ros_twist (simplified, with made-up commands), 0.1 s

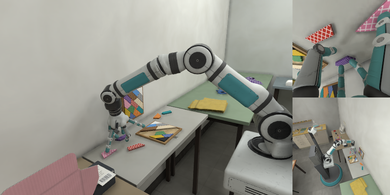R 679 147 38, 2 -25 -97, 97 -23 8, 49, tips 0 -33 146, 112 -36 129, 19 26 146, -19 26 146, -112 -36 130. Base. Camera 48 778 542, 57 -76 -32, -81 -59 -4

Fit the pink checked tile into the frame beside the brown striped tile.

twist: {linear: {x: 0.002, y: -0.025, z: -0.002}, angular: {x: 0.00, y: 0.00, z: 0.00}}
gripper: {position: 0.049}
thumb: {thumb_x: 0.000, thumb_y: 0.000, thumb_z: 0.000}
index: {index_x: 0.000, index_y: 0.000, index_z: 0.000}
middle: {middle_x: 0.000, middle_y: 0.000, middle_z: 0.000}
ring: {ring_x: 0.000, ring_y: 0.000, ring_z: 0.000}
little: {little_x: 0.000, little_y: 0.000, little_z: 0.000}
cmd_vel: {linear: {x: 0.000, y: 0.000}, angular: {z: 0.00}}
